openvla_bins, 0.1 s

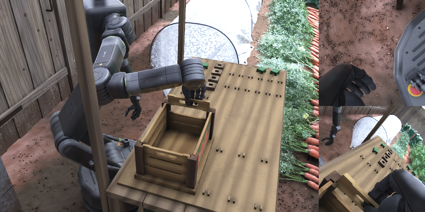R 106 -15 1129, 3 78 63, 16 -63 76, 0, tips 15 41 124, 21 53 125, 4 51 125, -12 46 121, -28 51 109. L -199 71 2099, -60 75 26, -73 -39 -57, 42, tips 15 -18 125, 21 -75 125, 4 -75 125, -12 -76 122, -27 -78 109. Base. Camera 1672, -1 -82 -57

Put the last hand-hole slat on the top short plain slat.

128 132 131 128 128 128 0 128 128 128 128 128 128 128 128 128 128 128 128 128 128 128 128 128 128 128 128 128 110 128 128 128 128 128 128 128 128 128 128 128 128 128 128 128 128 128 128
